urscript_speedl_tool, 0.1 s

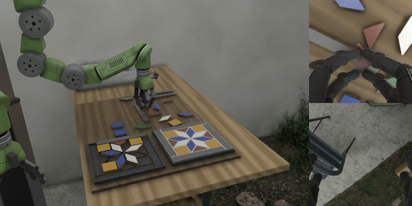R -379 493 569, 0 100 0, 49 0 87, 126, tips 18 -74 147, 18 74 147, -18 74 147, -18 -74 147. L -69 556 1214, 0 100 1, 70 0 -72, 3, tips 19 10 145, 18 -9 146, -18 -9 145, -18 11 146. Base. Camera 630, -2 41 91, 100 5 0

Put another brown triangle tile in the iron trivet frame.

speedl(in_tool([0.000, 0.000, 0.000, 0.00, 0.00, 0.00]), a=5) # right
rq_move(0) # right
set_thumb([0.000, 0.000, 0.000]) # right
set_index([0.000, 0.000, 0.000]) # right
set_middle([0.000, 0.000, 0.000]) # right
set_ring([0.000, 0.000, 0.000]) # right
speedl(in_tool([-0.207, 0.101, -0.001, 0.01, 0.07, -0.67]), a=5) # left
rq_move(255) # left
set_thumb([0.000, 0.000, 0.000]) # left
set_index([0.000, 0.000, 0.000]) # left
set_middle([0.000, 0.000, 0.000]) # left
set_ring([0.000, 0.000, 0.000]) # left
set_base([0.000, 0.000, 0.00])
